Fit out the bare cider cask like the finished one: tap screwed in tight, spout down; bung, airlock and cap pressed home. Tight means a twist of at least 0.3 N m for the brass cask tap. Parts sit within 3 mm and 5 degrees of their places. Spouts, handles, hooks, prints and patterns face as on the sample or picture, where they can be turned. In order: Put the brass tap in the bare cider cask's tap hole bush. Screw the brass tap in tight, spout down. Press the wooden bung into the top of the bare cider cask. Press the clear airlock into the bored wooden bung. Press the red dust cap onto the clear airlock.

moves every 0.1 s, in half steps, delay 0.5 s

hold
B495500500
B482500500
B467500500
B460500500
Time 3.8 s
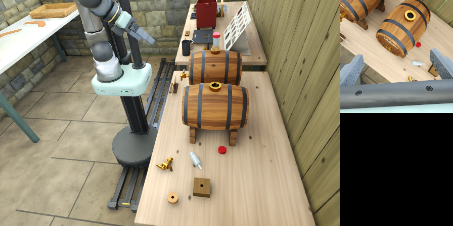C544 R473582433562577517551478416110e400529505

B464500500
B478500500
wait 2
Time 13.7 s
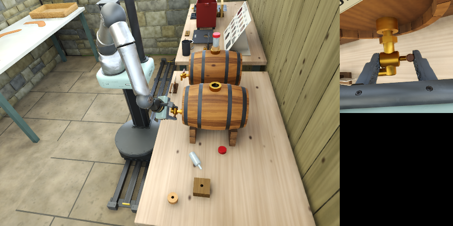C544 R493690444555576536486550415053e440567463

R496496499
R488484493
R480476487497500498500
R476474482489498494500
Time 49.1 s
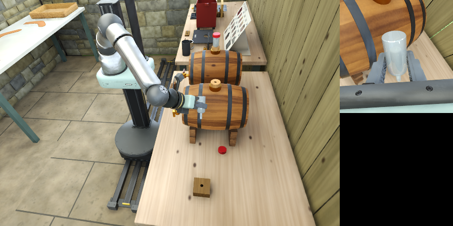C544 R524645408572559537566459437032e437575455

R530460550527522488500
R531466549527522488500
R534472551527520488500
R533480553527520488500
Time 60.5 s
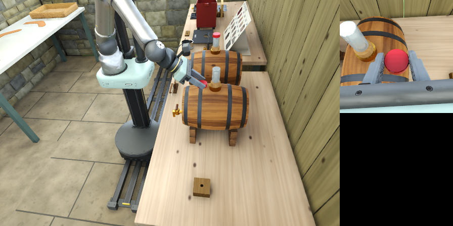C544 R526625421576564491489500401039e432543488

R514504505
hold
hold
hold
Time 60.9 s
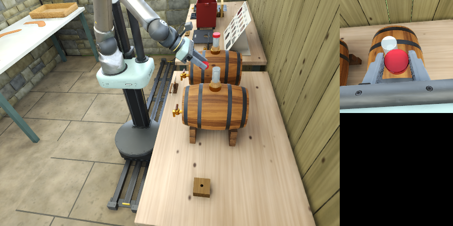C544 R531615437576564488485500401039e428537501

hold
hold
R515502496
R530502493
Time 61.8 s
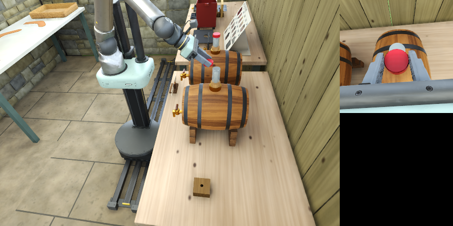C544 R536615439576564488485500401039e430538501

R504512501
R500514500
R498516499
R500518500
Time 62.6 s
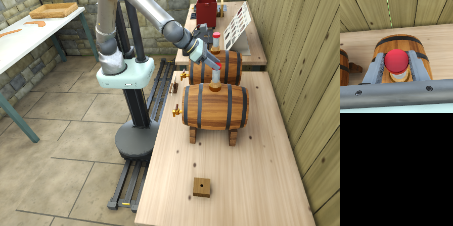C544 R544619438576564488485500401039e436542497

R502534501
R503534500
hold
hold
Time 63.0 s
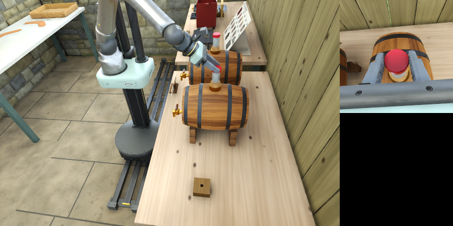C544 R544622438576564488484500401039e437542495

R500524500502500504500
R500514500502500501500
R500508500
R500502500
R500500500
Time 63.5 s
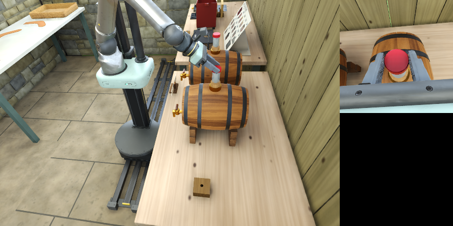C544 R544622438576564488484500401039e437543495

R500498500
hold
hold
R500498500500500500523
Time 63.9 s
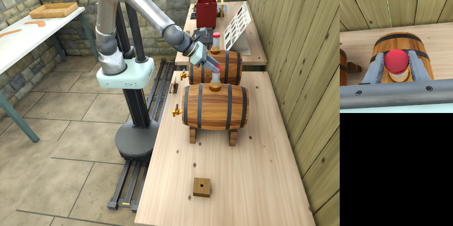C544 R544622438576564488484500401039e437542495

hold
hold
hold
R496494502
R488484503
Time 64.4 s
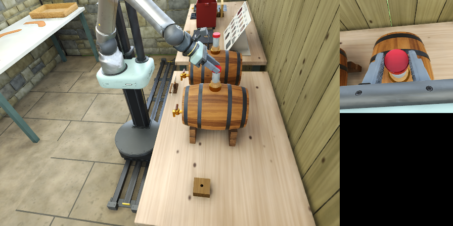C544 R544622438576564488484500401039e437542495

R476470505
R466458505
R460448507
R455442506
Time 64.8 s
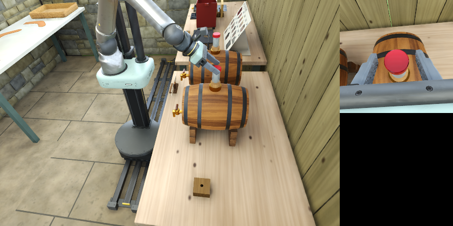C544 R544622438576564488484501401062e437542495

R454438508
R451436508
R457444507
R466458505
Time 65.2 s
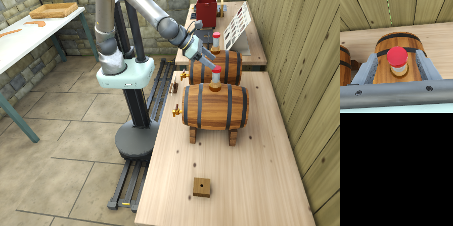C544 R538614439576564488484500401062e433539499

R480474503
hold
R500498500
R501502498
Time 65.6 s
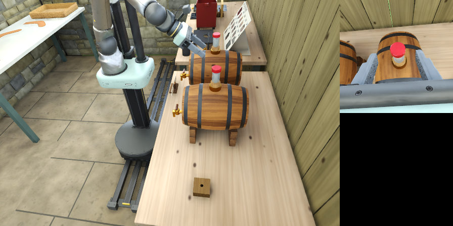C544 R527600441576564488484500401062e423534507

hold
hold
hold
hold
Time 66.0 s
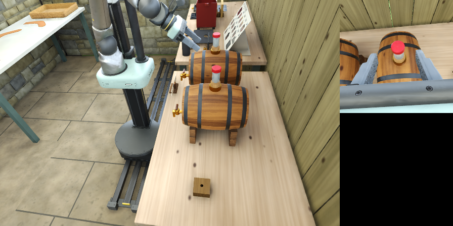C544 R524595441576564488484500401062e419532510

hold
hold
hold
hold
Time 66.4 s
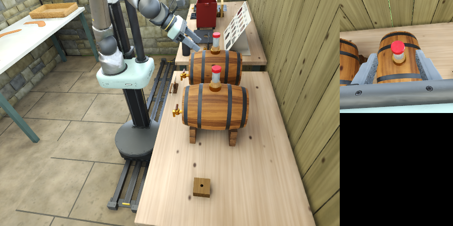C544 R524596441576564488484501401062e419532510

hold
hold
hold
hold
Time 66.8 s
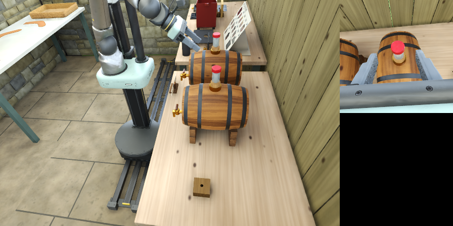C544 R524596441576564488484501401062e419532510

done
